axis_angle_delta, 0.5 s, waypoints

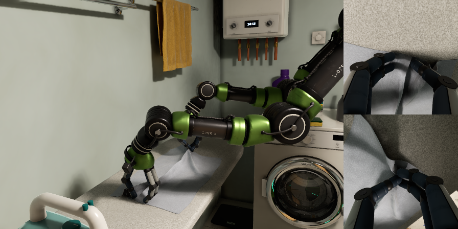R 663 107 923, -2 -1 -100, -77 -64 2, 0, tips 0 -7 141, 12 2 141, -12 1 146. L 667 487 897, -1 1 -100, 100 0 -1, 29, tips 0 27 145, 12 -19 147, -12 -18 147. Camera 219 1182 1318, 43 -88 -22, -90 -43 -4

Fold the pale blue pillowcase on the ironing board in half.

right position: 0.1 0.0 0.0; rotation: -1.00 0.00 0.04 0.3; thumb: 0.0 2.1 -1.2; index: 0.0 -1.1 -0.6; middle: 0.0 -2.5 -1.5
left position: -0.1 0.0 -0.5; rotation: -0.29 0.95 -0.08 0.5; gripper: 2.1; thumb: 0.0 0.1 0.1; index: 0.0 1.0 0.0; middle: 0.0 1.0 0.0
